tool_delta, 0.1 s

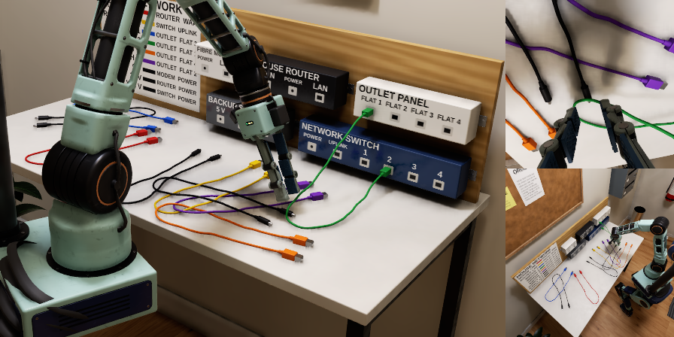R 94 630 1323, 35 91 -23, 55 0 84, 32. Base. Camera 1492, 2 41 91, 100 -4 0

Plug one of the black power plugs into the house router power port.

R516499511500501501500 B500500500
